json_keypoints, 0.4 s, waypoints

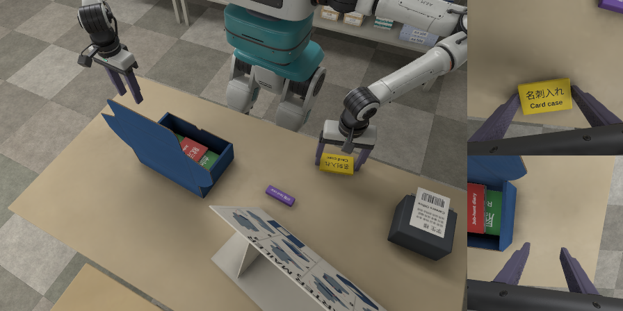R 501 -221 138, 1 0 -100, 2 -100 0, 60. L 315 407 12, 0 0 -100, 36 -93 0, 103. Base. Camera 874 469 823, -43 -35 -83, -56 83 -6
{"right": {"points": [499.9, -221.3, 257.9, 499.9, -180.9, 138.1, 501.5, -260.9, 137.8]}, "left": {"points": [315.5, 407.1, 132.4, 337.7, 349.7, 12.3, 292.7, 464.6, 12.5]}, "base": [0.0, 0.0, 0.000]}

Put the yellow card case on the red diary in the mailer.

{"left": {"points": [315.4, 407.2, 146.4, 335.9, 354.4, 26.4, 294.5, 460.0, 26.5]}}
